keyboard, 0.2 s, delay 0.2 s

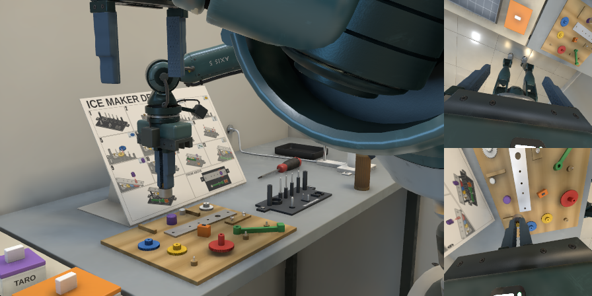R -115 262 905, 0 100 0, 76 0 -66, 8. L -90 27 564, 0 100 0, 51 0 86, 110. Base. Camera 1226, 0 21 98, 100 1 0

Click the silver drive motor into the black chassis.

R> d37 w27 x8
